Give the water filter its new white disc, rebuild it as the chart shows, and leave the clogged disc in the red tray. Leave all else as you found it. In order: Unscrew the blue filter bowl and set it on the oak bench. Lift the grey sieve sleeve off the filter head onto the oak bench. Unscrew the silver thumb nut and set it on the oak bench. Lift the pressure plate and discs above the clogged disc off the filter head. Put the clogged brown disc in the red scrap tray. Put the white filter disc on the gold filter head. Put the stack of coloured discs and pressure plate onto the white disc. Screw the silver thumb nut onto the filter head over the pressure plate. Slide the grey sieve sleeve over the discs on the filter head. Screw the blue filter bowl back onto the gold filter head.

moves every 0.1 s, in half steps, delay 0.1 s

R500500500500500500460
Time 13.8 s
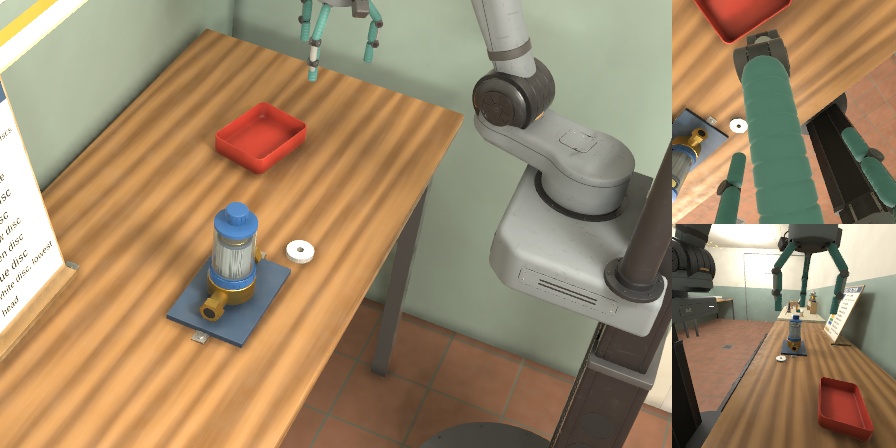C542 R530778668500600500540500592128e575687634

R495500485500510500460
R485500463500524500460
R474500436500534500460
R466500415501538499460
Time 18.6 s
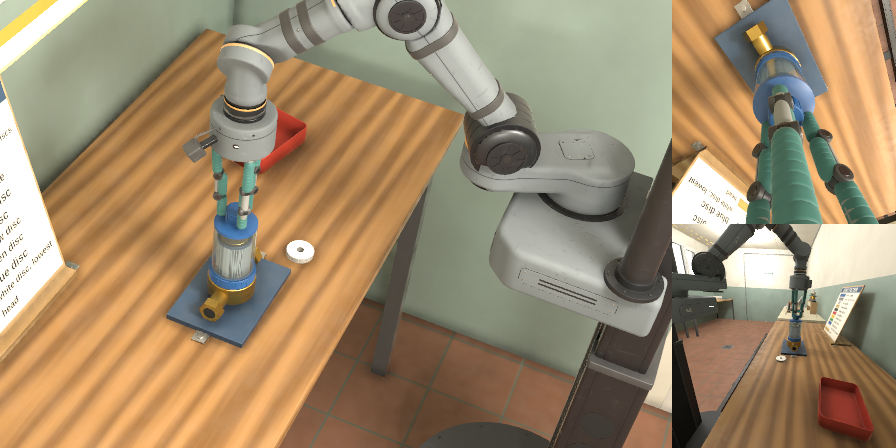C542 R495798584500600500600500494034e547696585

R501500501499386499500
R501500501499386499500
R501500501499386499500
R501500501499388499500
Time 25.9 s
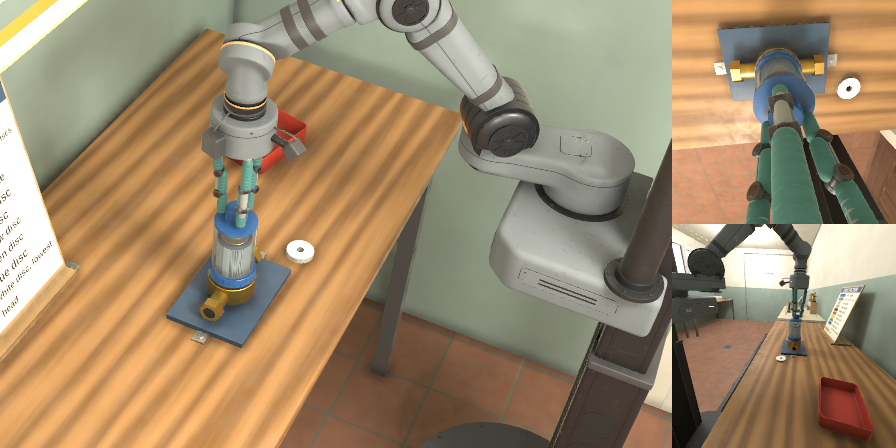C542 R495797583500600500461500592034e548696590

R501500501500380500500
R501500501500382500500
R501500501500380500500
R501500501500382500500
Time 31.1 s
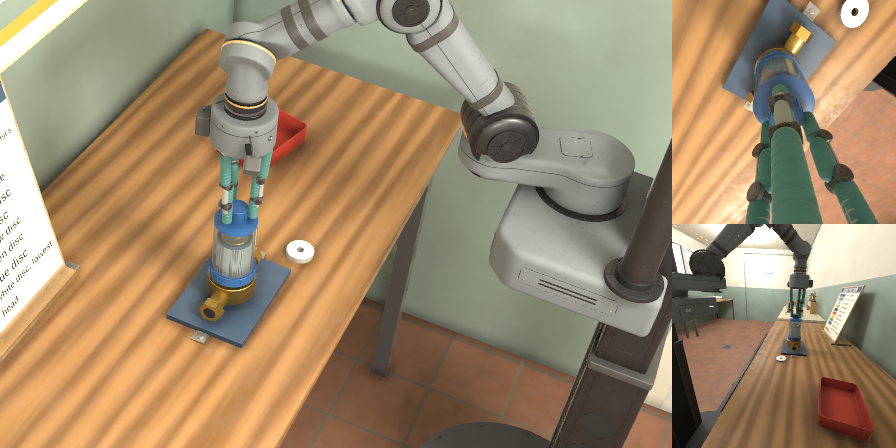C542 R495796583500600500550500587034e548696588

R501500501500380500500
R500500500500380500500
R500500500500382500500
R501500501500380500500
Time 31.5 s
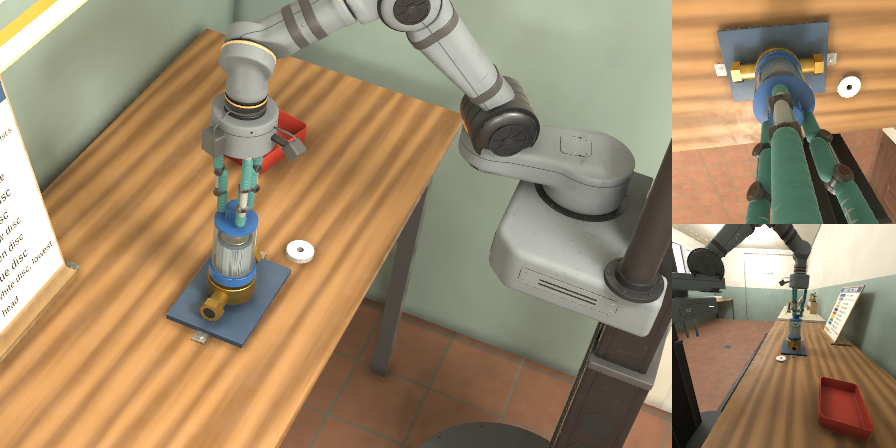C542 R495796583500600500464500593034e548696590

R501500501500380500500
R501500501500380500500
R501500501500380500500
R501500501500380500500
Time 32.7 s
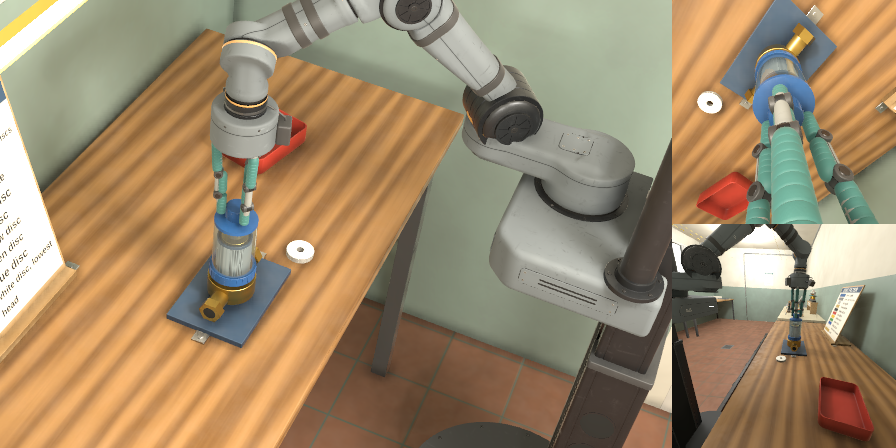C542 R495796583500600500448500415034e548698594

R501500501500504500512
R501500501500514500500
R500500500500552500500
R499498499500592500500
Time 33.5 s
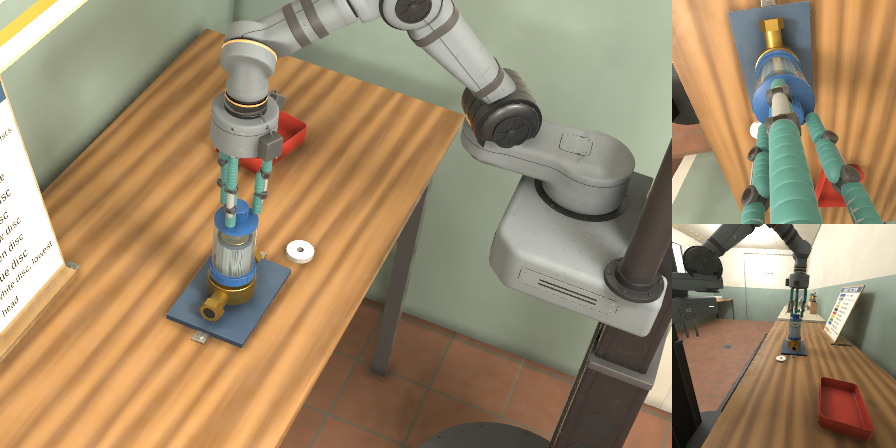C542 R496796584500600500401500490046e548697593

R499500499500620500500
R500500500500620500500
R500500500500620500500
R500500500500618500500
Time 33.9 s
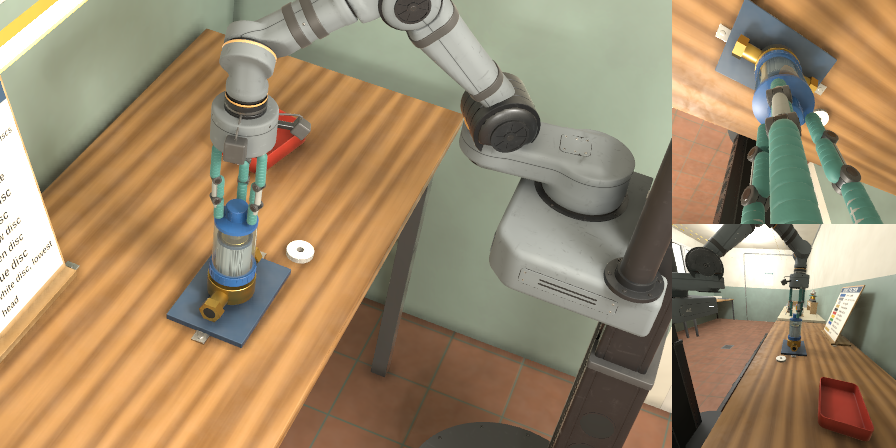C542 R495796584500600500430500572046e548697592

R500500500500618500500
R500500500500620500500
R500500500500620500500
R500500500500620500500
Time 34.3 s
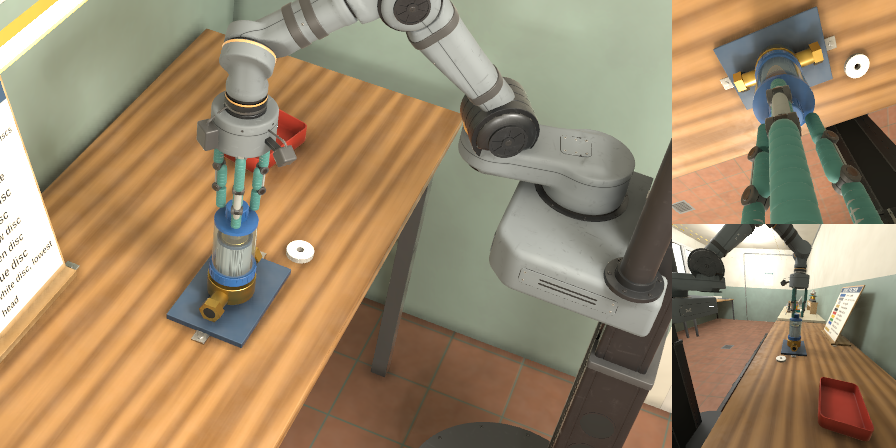C542 R495796584500600500523500597046e548696590

R500500500500620500500
R500500500500620500500
R500500500500620500500
R500500500500618500500
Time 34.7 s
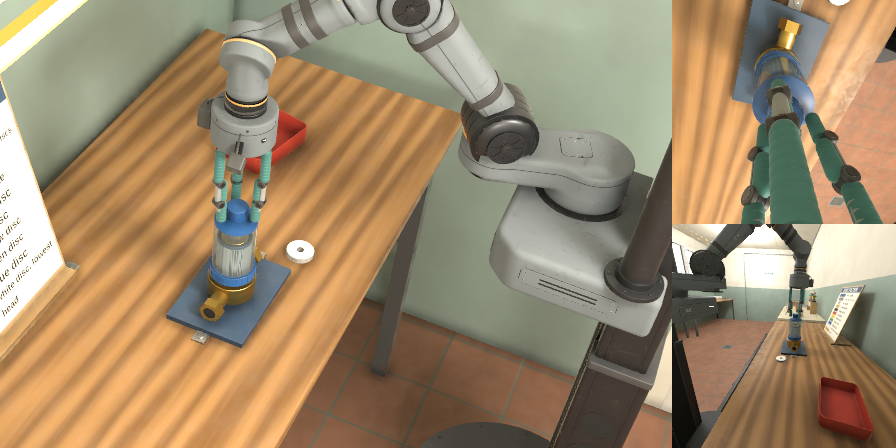C542 R495796584500600499585501553046e548695588

R500500500501620499500
R500500500501620499500
R500500500500618500500
R500500500501612501500
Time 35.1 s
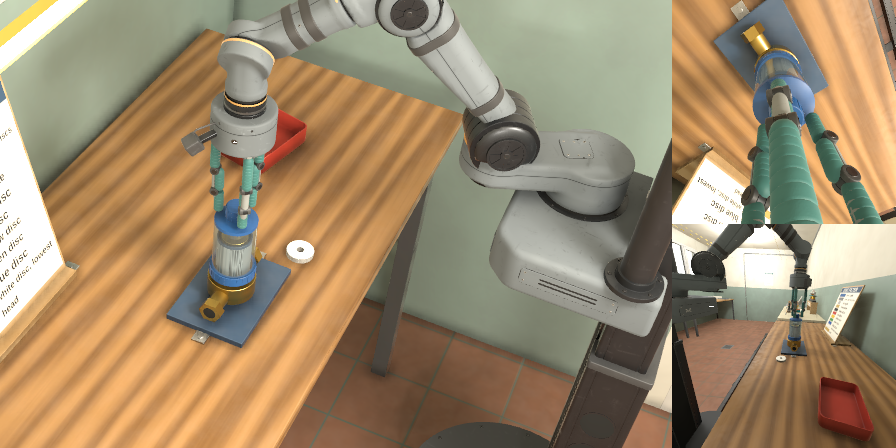C542 R495796583500600499594500467046e548695586

R500498500501572501500
R500500500500524500500
R500500500
hold
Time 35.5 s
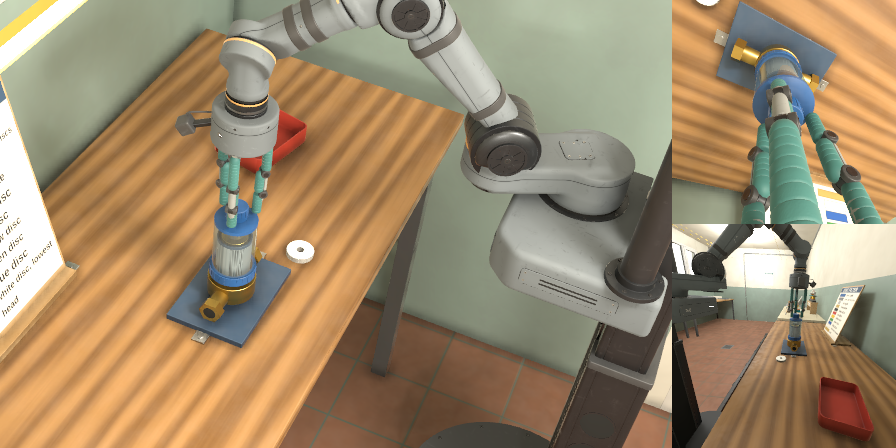C542 R496796584500600499572500430047e548695584

R500500500500498500482
R500500500500496500500
R500500500500486500500
R500500500500450500500
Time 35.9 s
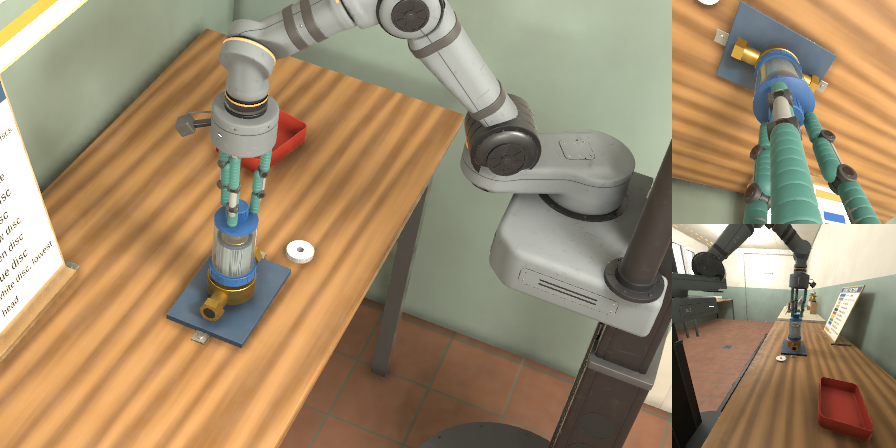C542 R496796584500600499574500432037e548695584

R500500500500410500500
R500500500500388500500
R500500500500382500492
R500500500500380500500
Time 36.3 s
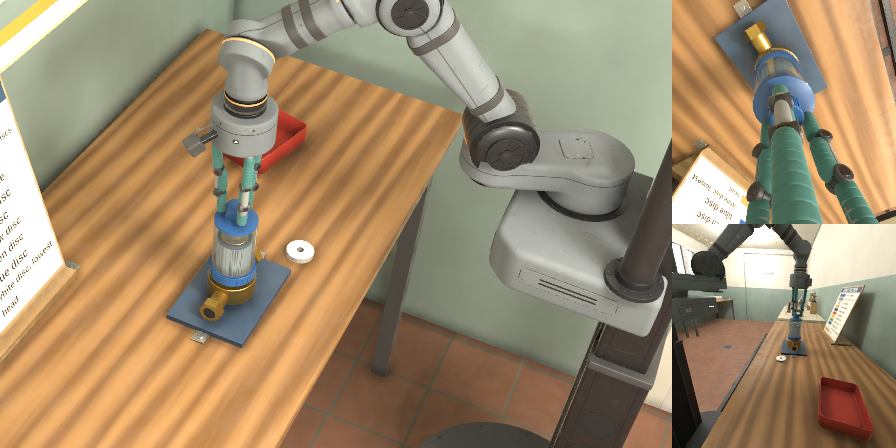C542 R495796583500600499600500504034e548695586

R501500501500380500500
R501500501500380500500
R501500501500380500500
R501500501499380501500
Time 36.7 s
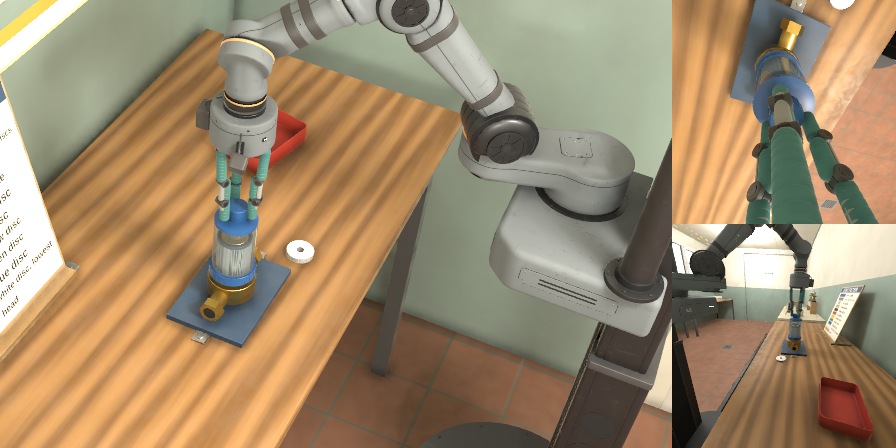C542 R495796583500600500568500574034e548696588

R501500501499382501500
R501500501500382500500
R501500501500380500500
R501500501500380500500
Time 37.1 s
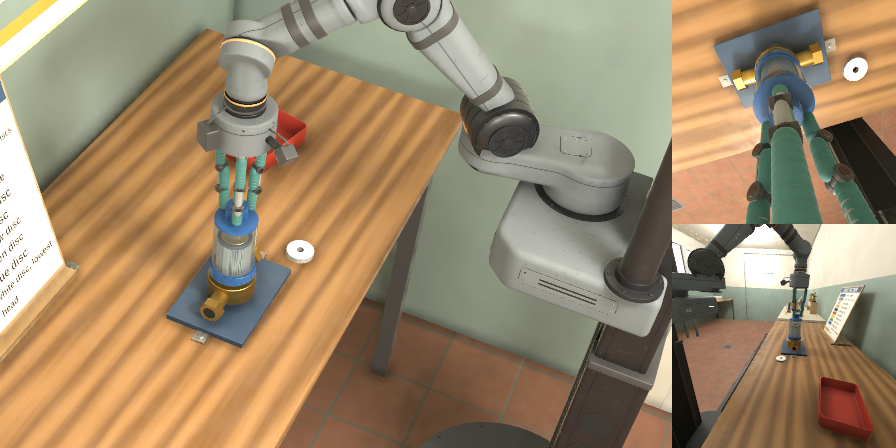C542 R495796583500600500485500599034e548696590

R501500501500380500500
R501498501500380500500
R501498501500380500500
R501498501500378500500
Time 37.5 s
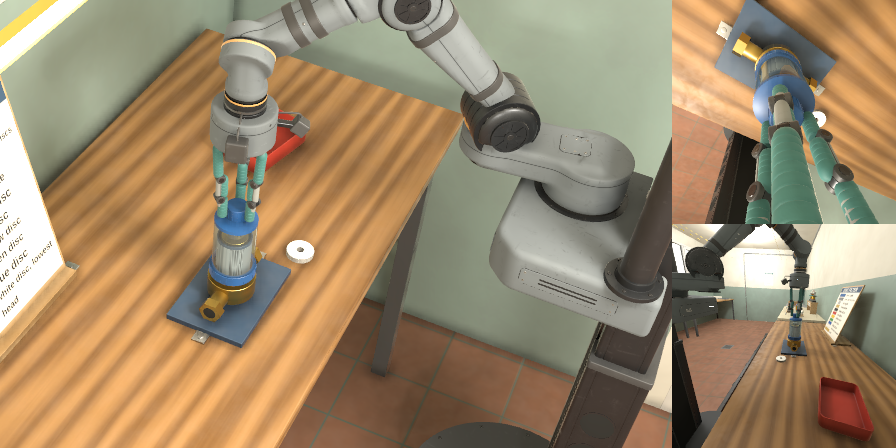C542 R495796583500600500413500550034e548697592

R501496501500380500500
R500496500500380500500
R500494500499380499500
R501494501499380499500
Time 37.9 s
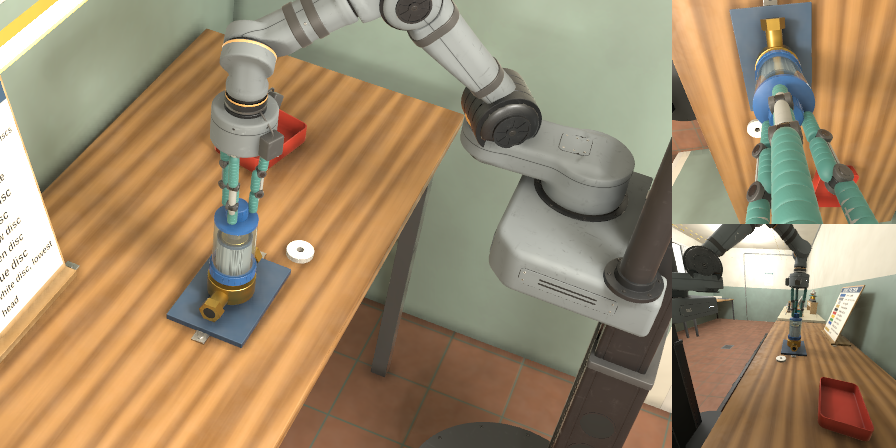C542 R495795583500600500407500464034e549697593

R500498500500390500500
R499500499499430501500
R500500500500474500500
hold
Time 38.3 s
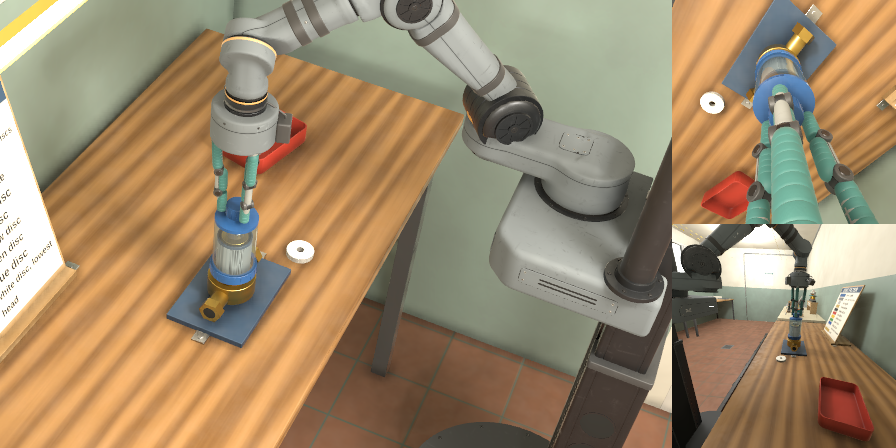C542 R495795583500600500447500415034e549698594

hold
R500474500500500500500
R499450499500502500500
R501428499500516500500
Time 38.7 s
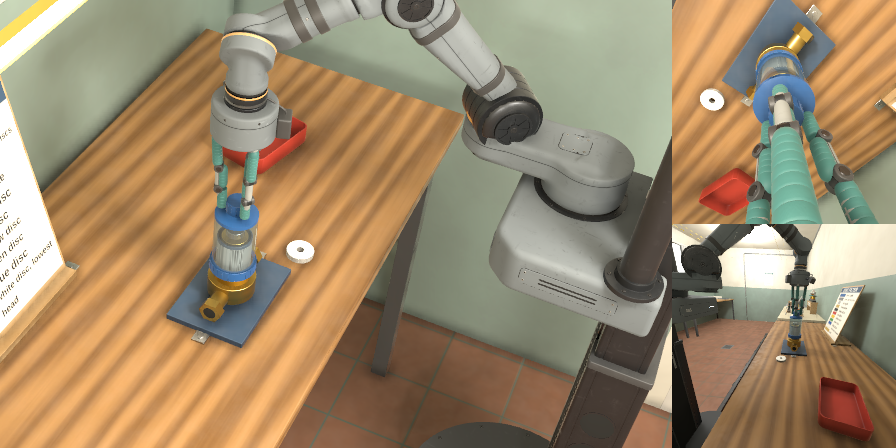C542 R495791584500600500448500415034e549697594

R501418499500530500500
R500416500500536500500
R500426497500536500500
R500448476500538500500
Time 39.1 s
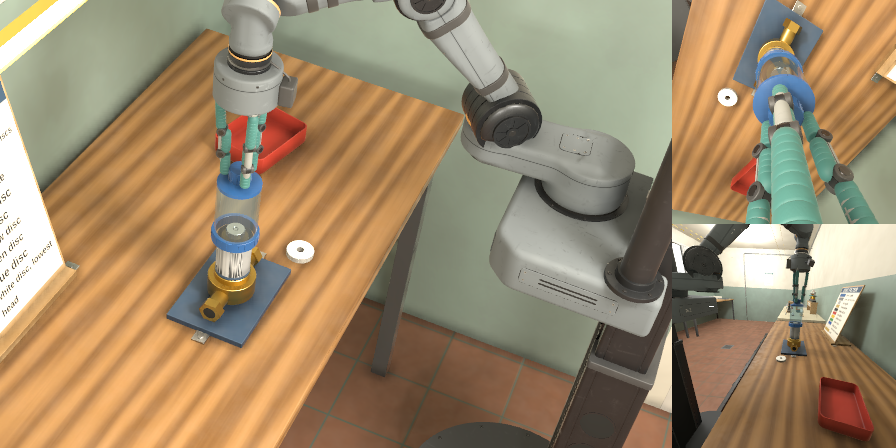C542 R495774584500600500431500428034e553694594

R506472449500538500500
R507488420501536499500
R508498405501536499500
R509512400500536500500
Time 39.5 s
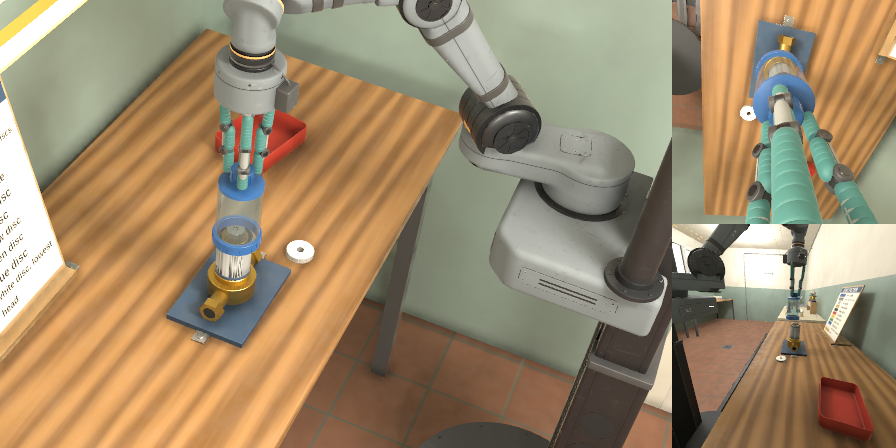C542 R497769571500600500413500450034e554693588

R511520399499538501500
R512528403499536501500
R511536405500536500500
R507548412500538500500
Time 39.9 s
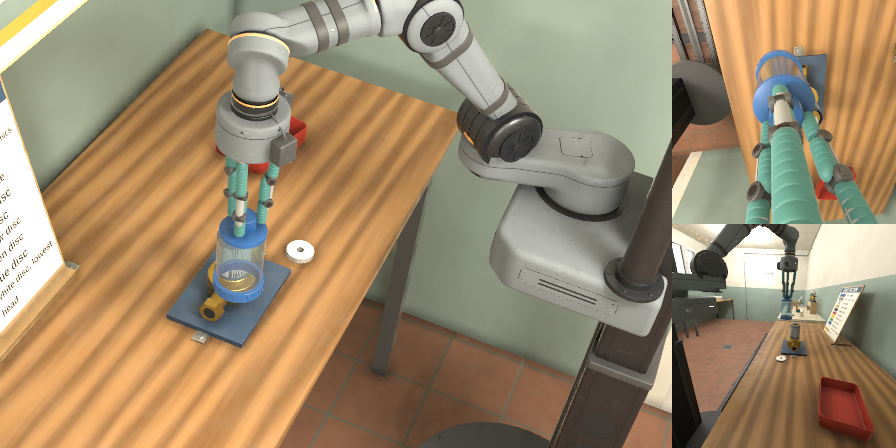C542 R499774550500600500403500476034e553695575

R506558419499538501500
R508570429497536500500
R507578442497536500500
R505588459499538501500
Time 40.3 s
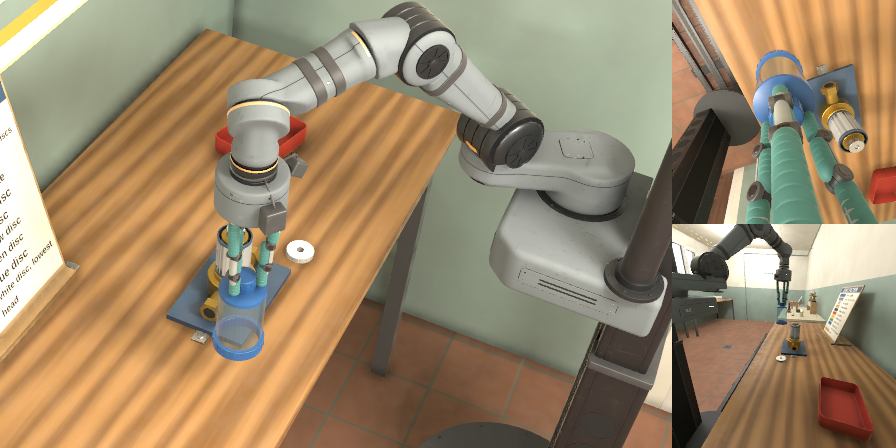C542 R500788533500600500400500503034e550700563

R503592470499538501500
R503584484500538500500
R501568496500534500500
R499546501499520501500
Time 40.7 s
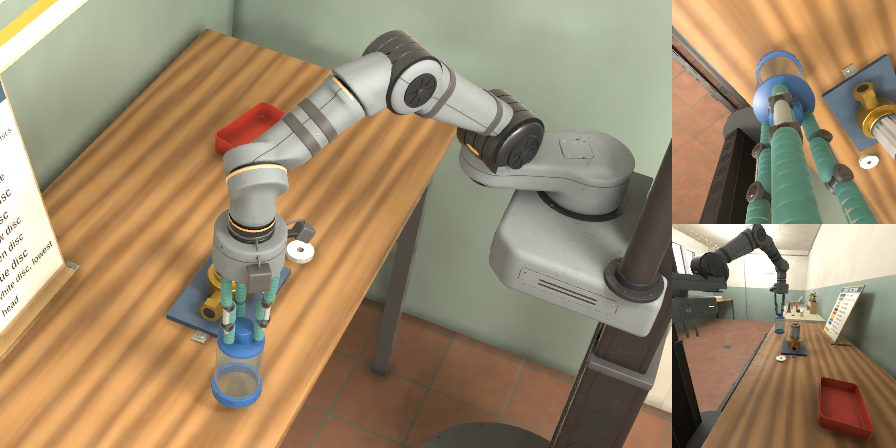C542 R501808527500600500406500534034e545709556

R500526503499508501500
R500510503
R500502500
hold
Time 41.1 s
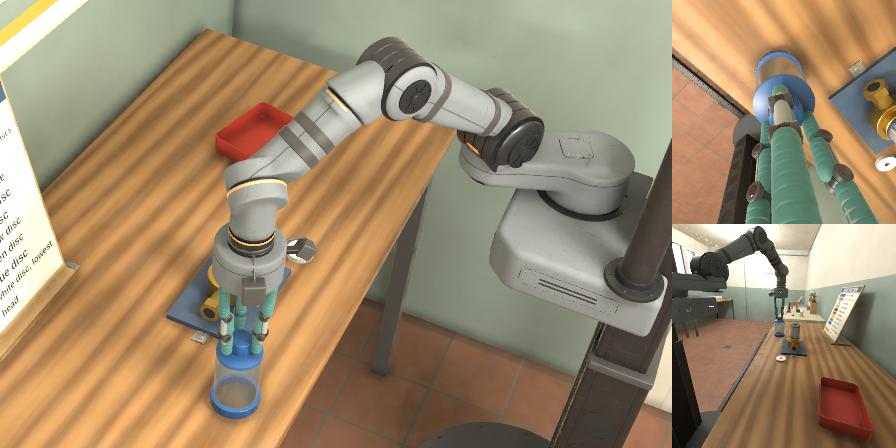C542 R501811527499600500407500537034e545710556

hold
R500500500
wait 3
R500500500500500500516
hold
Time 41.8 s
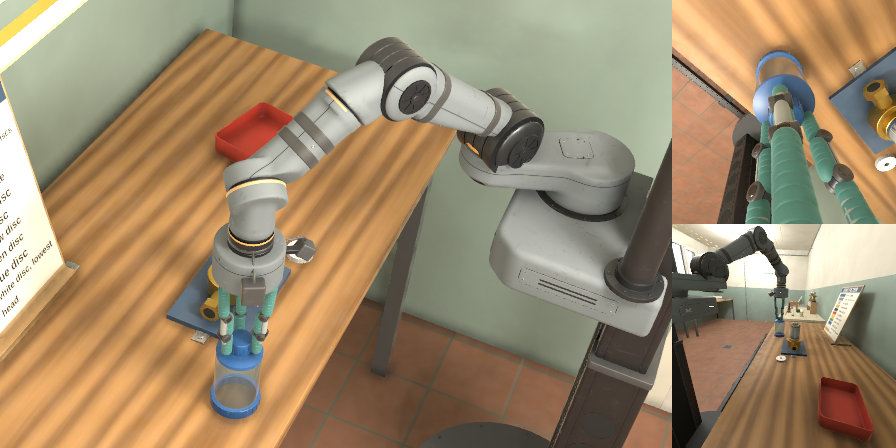C542 R501811527500600500407500537034e545710556

hold
hold
hold
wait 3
R500480500500516500526
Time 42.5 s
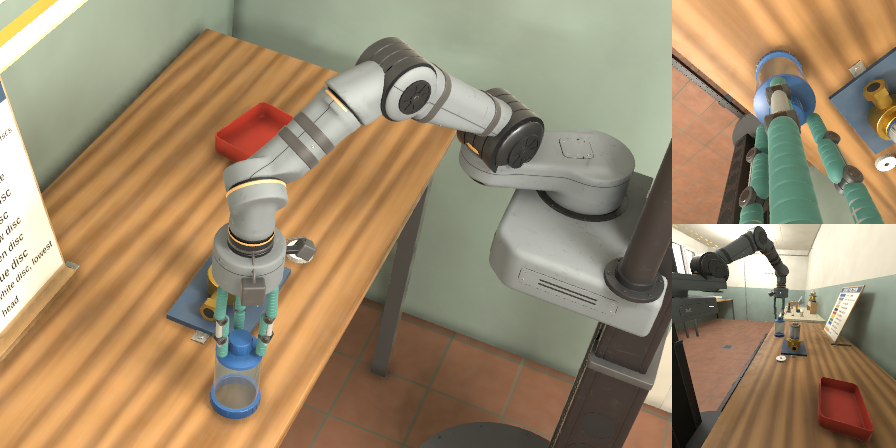C542 R501811527500600500407500537050e545710556

R500458503500530500500
R497440521500536500500
R495436547500538500500
R492446574500538500500
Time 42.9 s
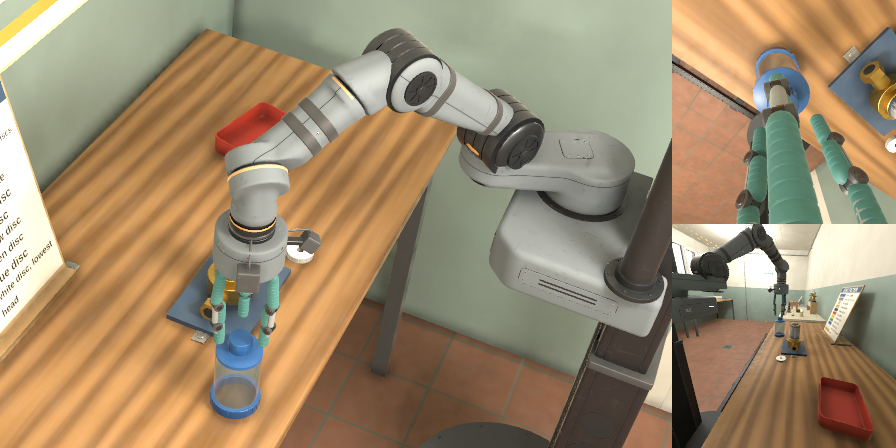C542 R501803528499600500415500553063e547706558

R491462594500536497500
R490474604500536497500
R488486605501536499500
R490494607500538500500
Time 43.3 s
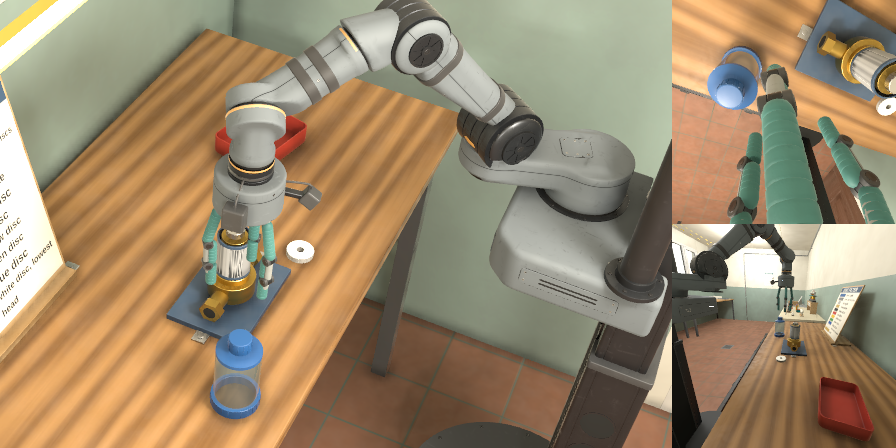C542 R499794547500600499433500575076e549699571

R491502605500538500500
R490512607501536499500
R489522601501536499500
R493536580500536500500
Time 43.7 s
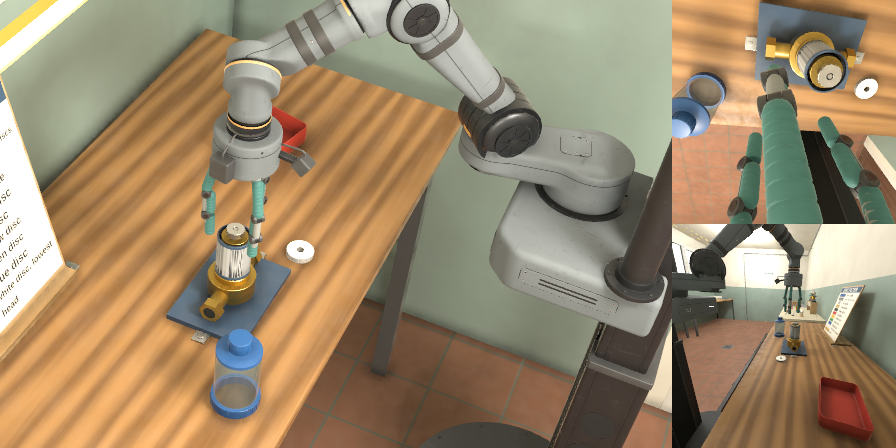C542 R496795573500600499460500592076e548697587

R496548555500538500500
R497566530503538500500
R499574507503536500500
R500560497501536501500
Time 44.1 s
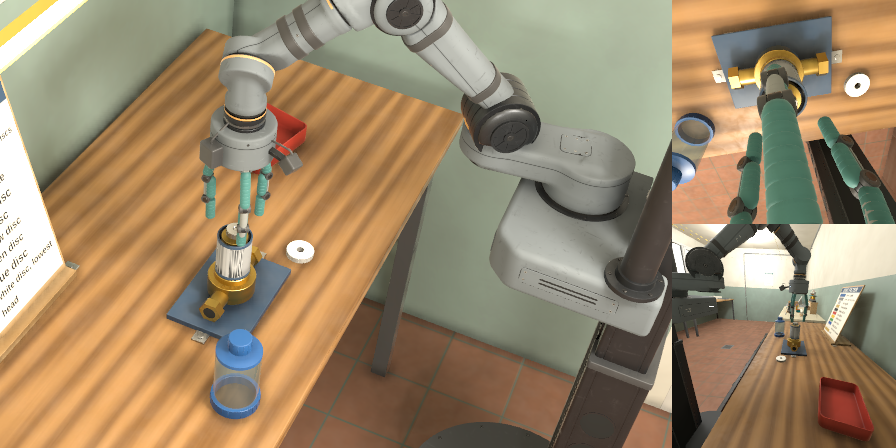C542 R496805584500600499484501599076e545700591

R500538497499534501500
R500516500499520501500
hold
hold
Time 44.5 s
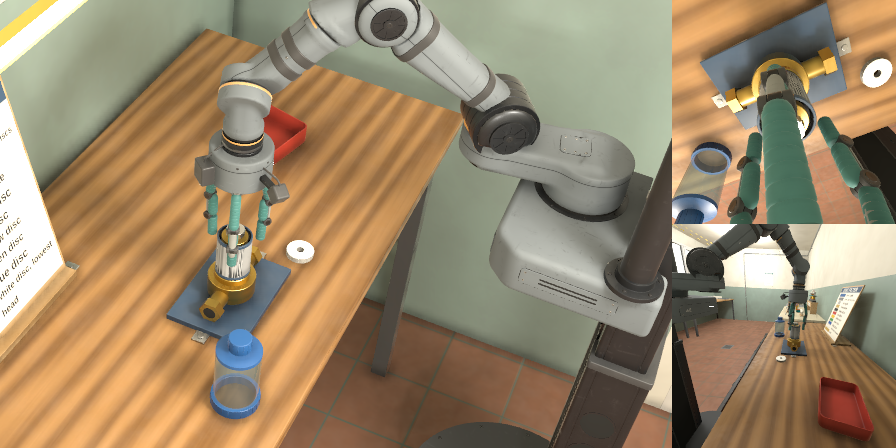C542 R495814584500600499506501600076e541703590

R499500499500500500500
hold
R500500500500500500477
hold
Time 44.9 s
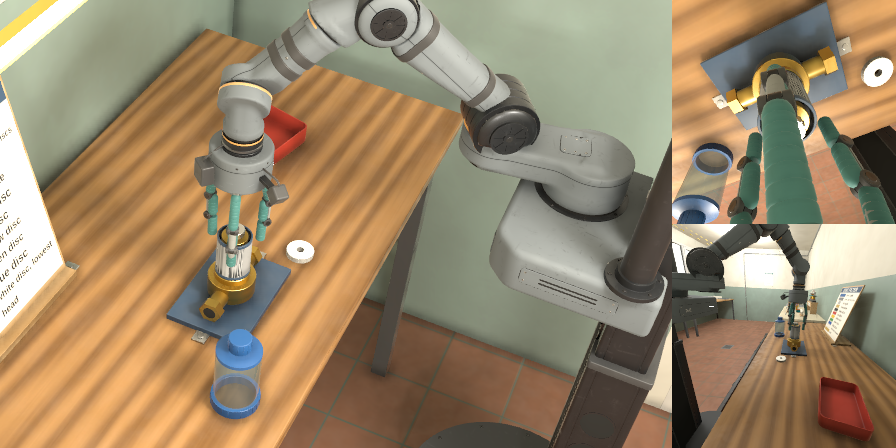C542 R495814583500600499507501600076e541703590

hold
hold
hold
hold
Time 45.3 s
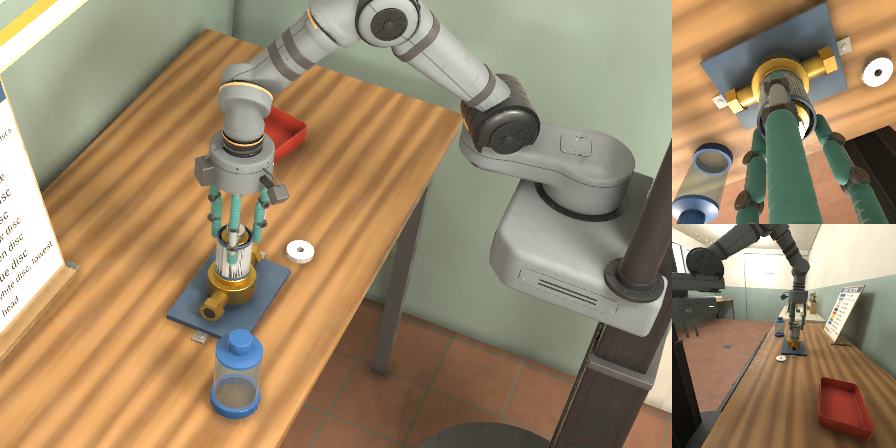C542 R495814583500600499507501600057e541703590

hold
R500500500500500500496
R500496500
R500478500
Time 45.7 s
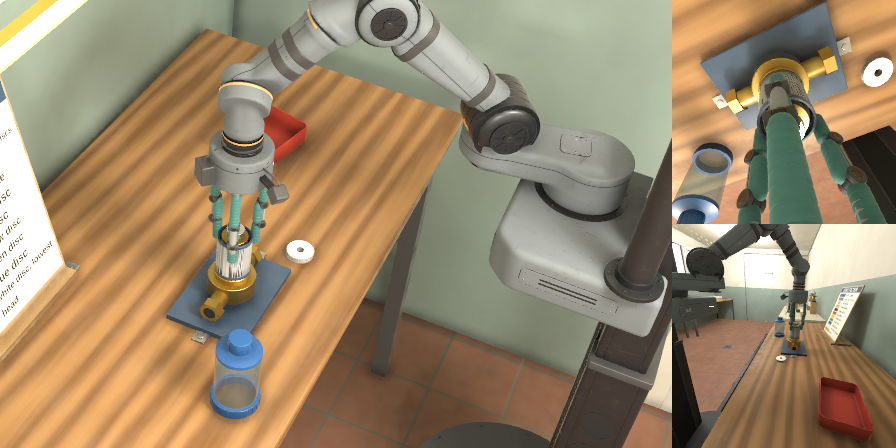C542 R495814583500600499507501600056e541703590

R500454500500502500500
R500432500500516500500
R500420500501530499500
R500418500501536499500
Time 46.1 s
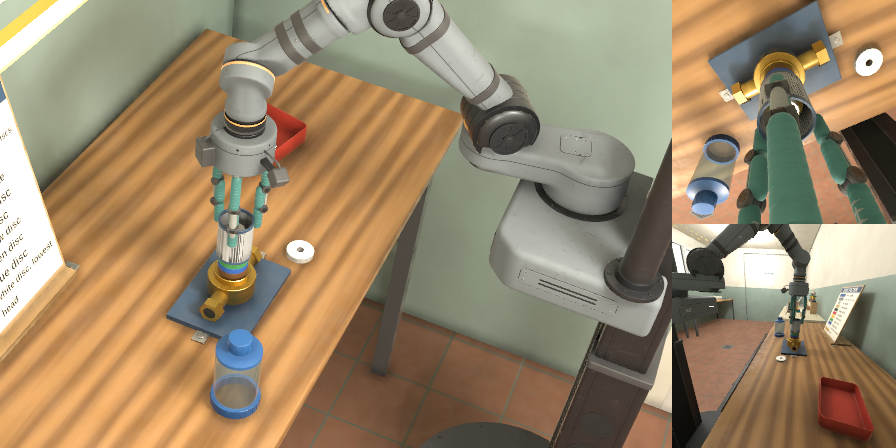C542 R495803583499600499515501599056e545699591

R502422504501538499500
R503436524500538500500
R505454551500536500500
R508478583500538500500
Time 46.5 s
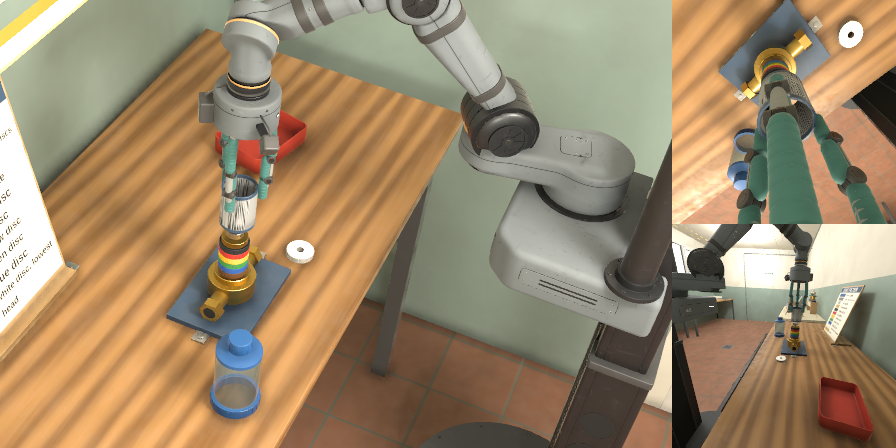C542 R496788587499600500541500591056e551694591

R511498601499538499500
R512520606500536500500
R511538601501536499500
R509554592501536499500
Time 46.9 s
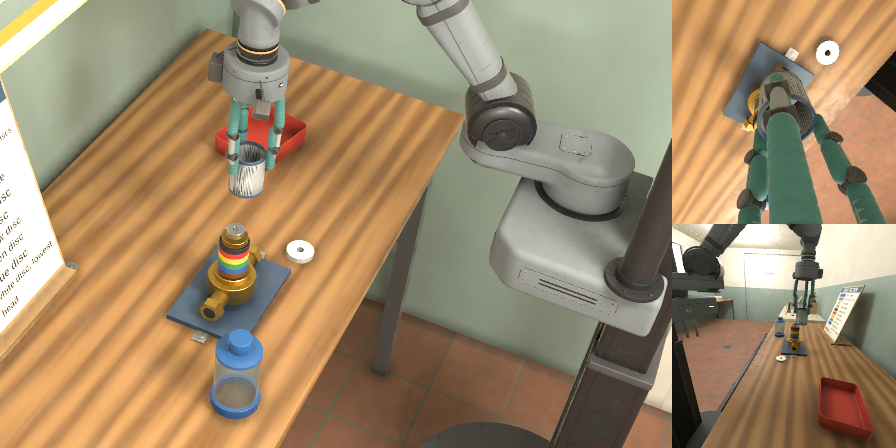C542 R499790610500600499567501574056e552693605

R508568583500538500500
R509580570501538501500
R508590556501536501500
R505600539501536501500
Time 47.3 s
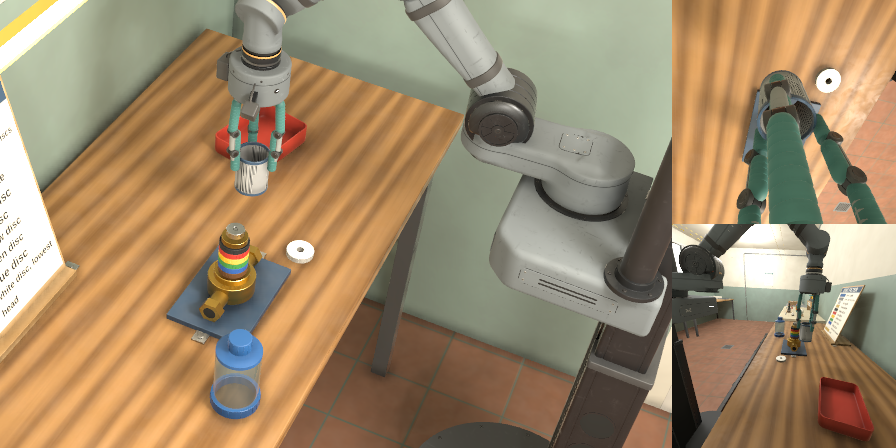C542 R500804625500600499584500555056e549697613

R501602525501536501500
R501592514501536501500
R499576504501534501500
R500552500501522501500
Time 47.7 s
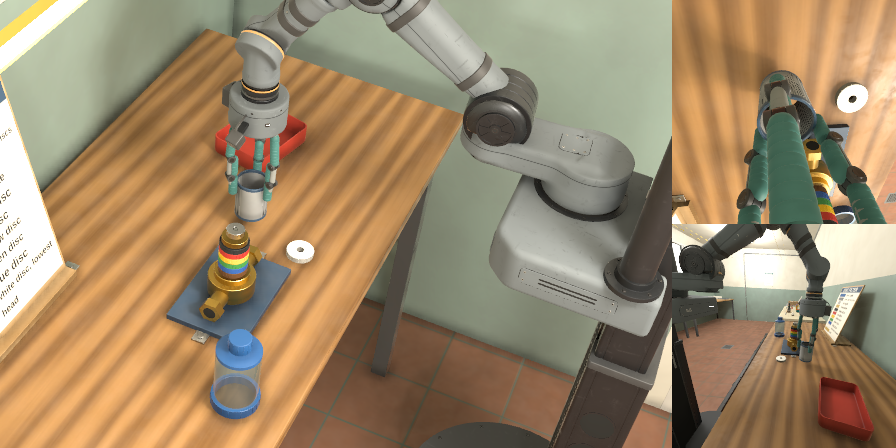C542 R501827630501600499596500527056e539709619

R500528497
R500512497
hold
hold
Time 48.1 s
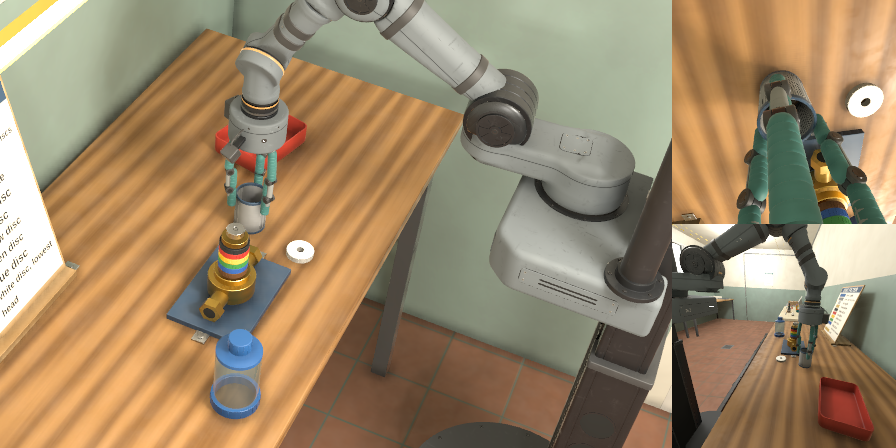C542 R501831630500600500597500524056e537711619

R500502500500500500514
R500500500
hold
hold
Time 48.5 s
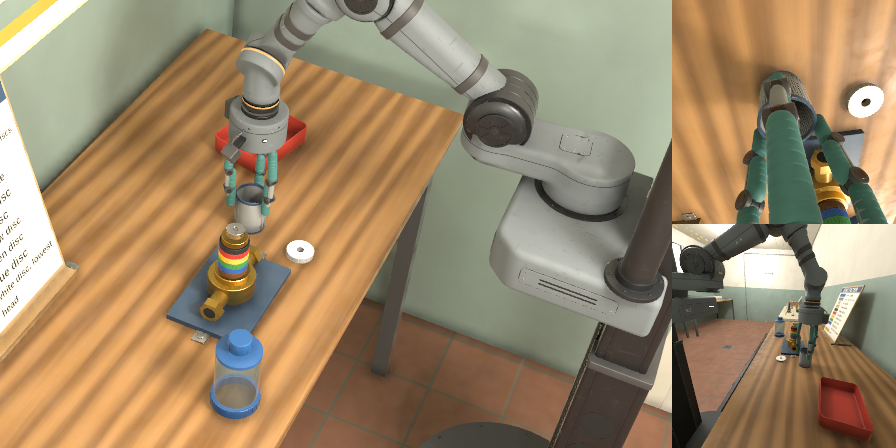C542 R501831630500600500597500524063e537711619

hold
hold
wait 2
R500472500500516500500
R499440499500532500500
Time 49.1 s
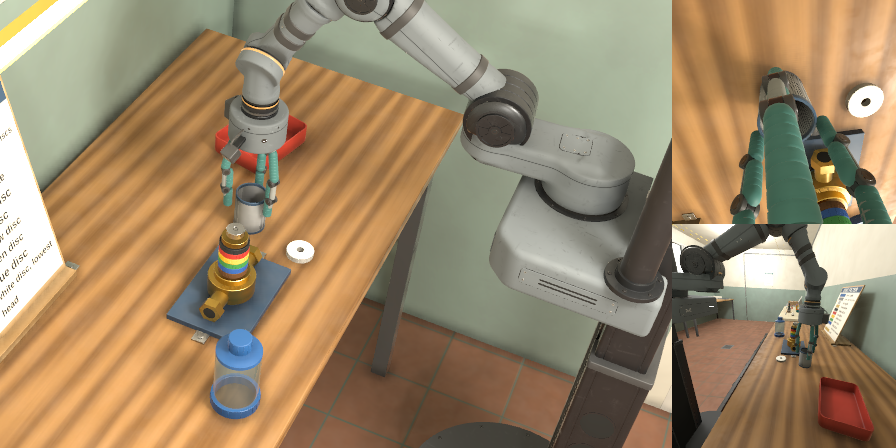C542 R501831630500600500597500524070e537711619

R498412490500538500500
R499402477499536499500
R495404455499536499500
R493414437501538499500
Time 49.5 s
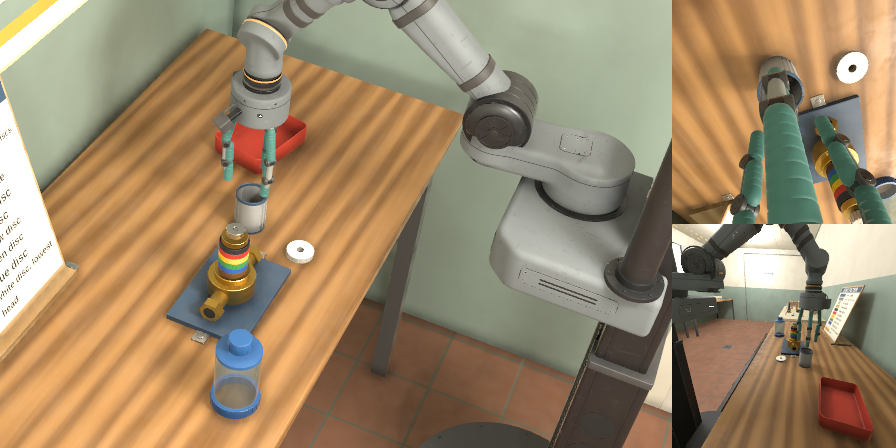C542 R501814628499600500600501499070e544702615

R490432418501538499500
R487448404500538497500
R486466396499536499500
R488480394500536500500
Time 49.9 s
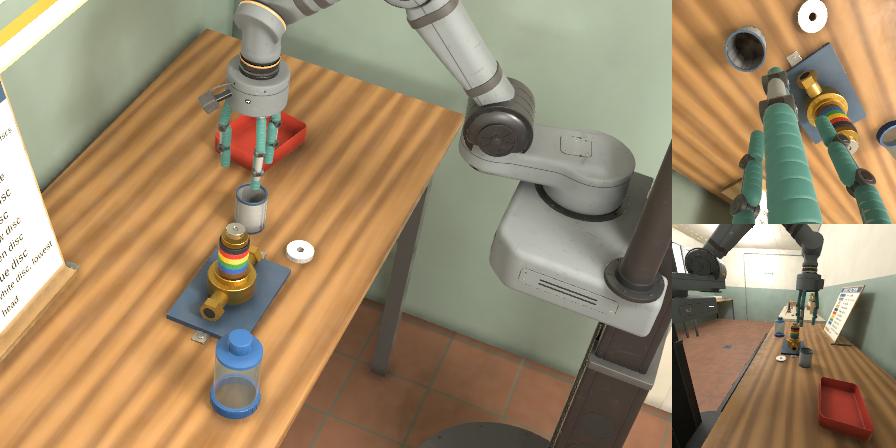C542 R499798611500600500596500471070e549695603

R489498393500536500500
R488514400500538500500
R492534428499538499500
R494548462499536499500
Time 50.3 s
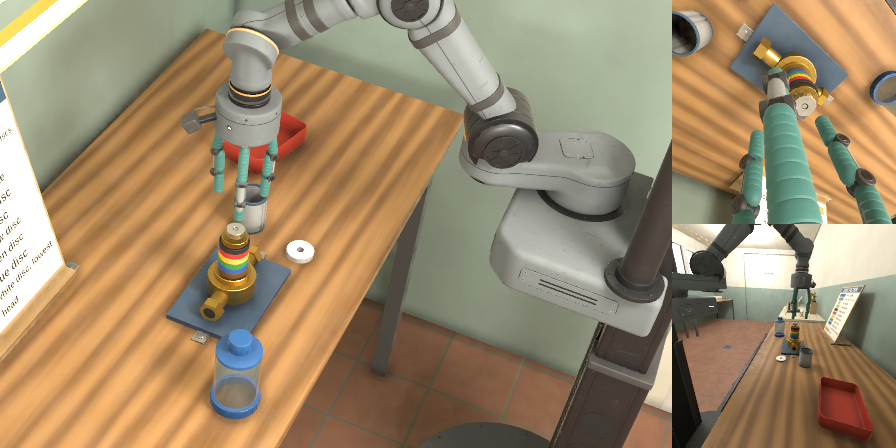C542 R496798586500600500582500443070e547696586

R496546486500536500500
R500534497499534501500
R501518499499522501500
hold
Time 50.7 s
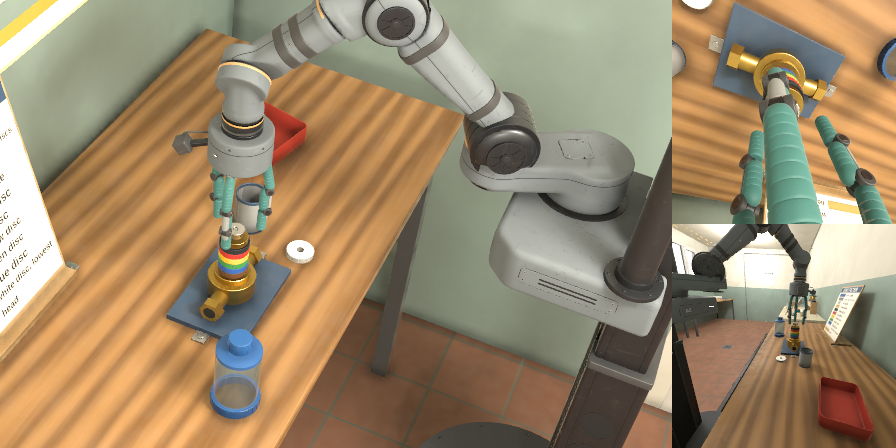C542 R495806583500600500567500425070e544699584

hold
hold
R500500500500500500460
R500500500500500500460
R500500500500500500460
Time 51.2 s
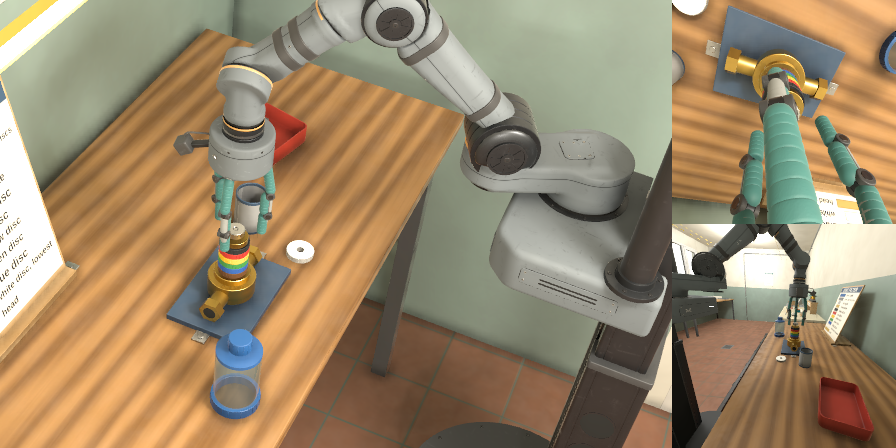C542 R495807583500600500564500423070e544699584

R500500500500500500460
R500500500500500500460
hold
hold
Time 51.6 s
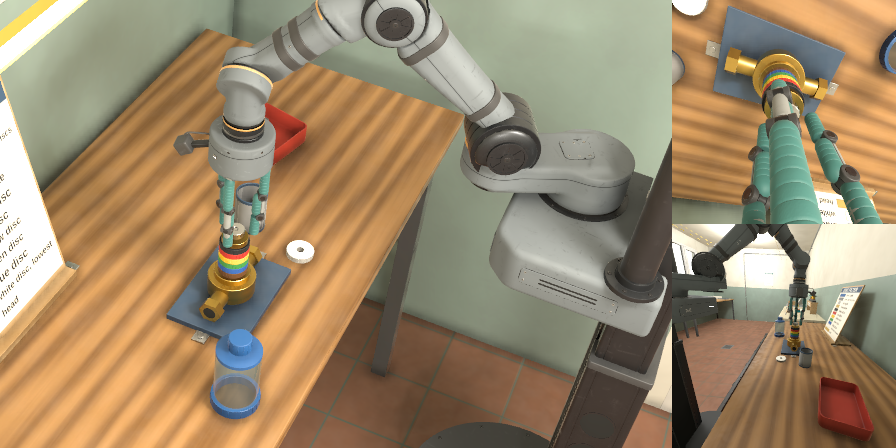C542 R495807583500600500564500423041e544699584

hold
hold
hold
hold
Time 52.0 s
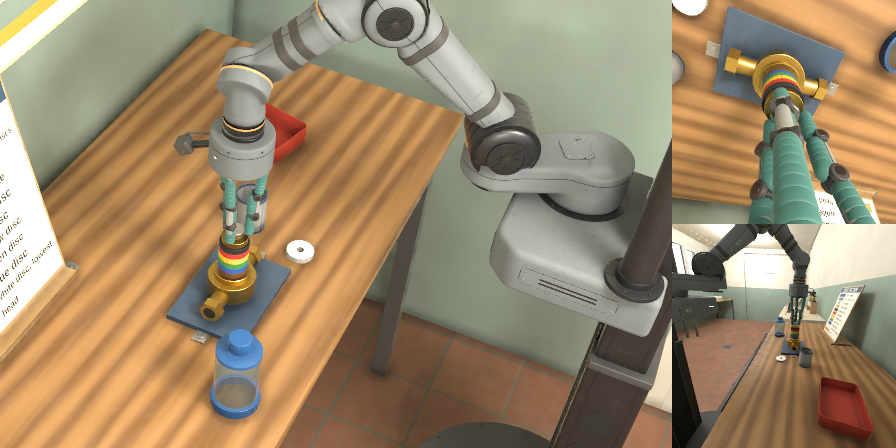C542 R495807583500600500564500423028e544699584

hold
R500498500500474500500
R500498500500430500500
R500498500500398500500
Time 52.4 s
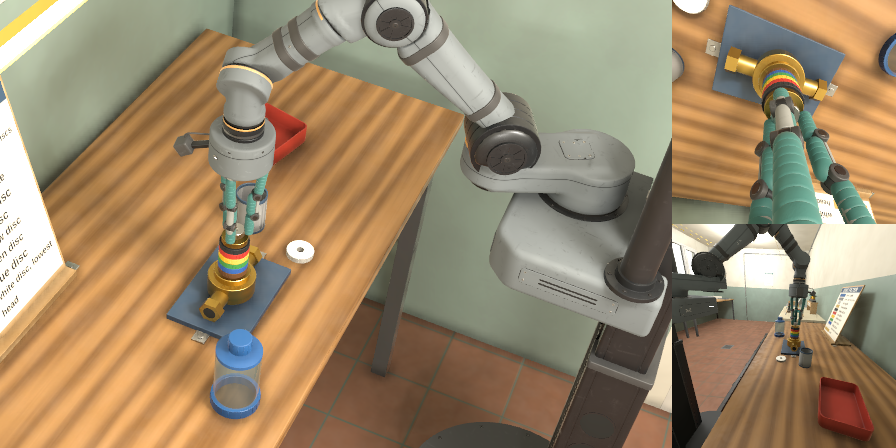C542 R495807583500600500569500428027e544699585

R499498501500388500500
R499498501500386500500
R499498501499386501500
R499498501499386501500
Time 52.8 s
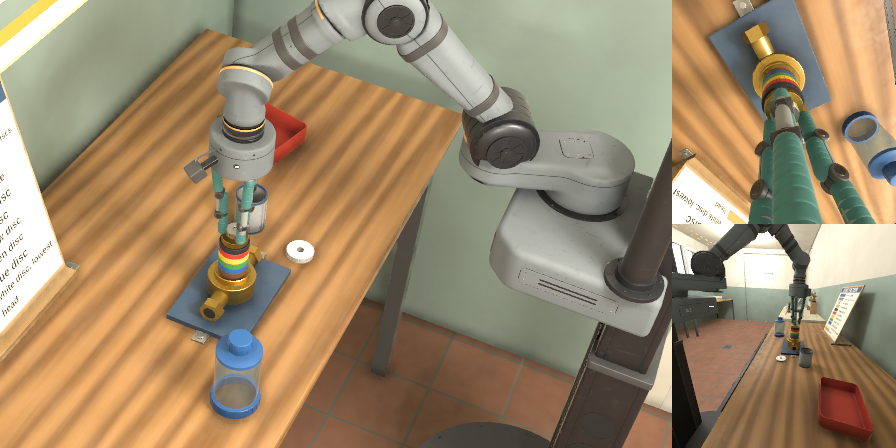C542 R495807583500600500600500500027e543699586

R499498501500386500500
R497498500500386500500
R499498499500386500500
R499498499500386500500
